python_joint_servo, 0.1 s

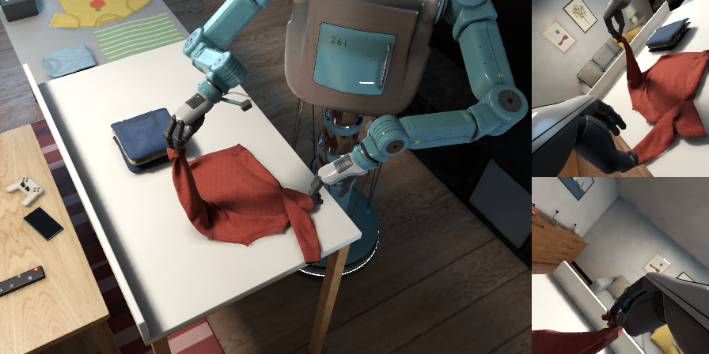R joints 18 40 -18 126 -9 -88 57, 495 -356 230, 38 -22 -90, 77 -46 44, 0, tips 11 48 121, 22 55 124, 4 55 125. L joints 71 28 -78 92 70 -55 1, 495 24 175, 0 0 -100, -49 87 0, 40, tips 15 -19 124, 21 -74 125, 4 -74 125. Torso joints 419. Base. Camera 1308 56 1171, -63 -15 -76, -26 96 3
right.servo_j([0.306, 0.693, -0.322, 2.199, -0.153, -1.530, 0.992])
right.gripper.move(0.000)
right.move_thumb(0.011, 0.048, 0.121)
right.move_index(0.022, 0.055, 0.124)
right.move_middle(0.004, 0.055, 0.125)
left.servo_j([1.238, 0.480, -1.353, 1.602, 1.222, -0.966, 0.019])
left.gripper.move(0.040)
left.move_thumb(0.015, -0.019, 0.124)
left.move_index(0.021, -0.074, 0.125)
left.move_middle(0.004, -0.074, 0.125)
torso.move(0.419)
base.move(0.000, 0.000, 0.000)

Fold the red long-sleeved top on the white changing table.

right.servo_j([0.313, 0.686, -0.339, 2.240, -0.146, -1.588, 0.986])
right.move_thumb(0.019, 0.075, 0.104)
right.move_index(0.019, 0.032, 0.112)
right.move_middle(0.004, 0.044, 0.118)
left.servo_j([1.237, 0.480, -1.354, 1.600, 1.221, -0.965, 0.018])
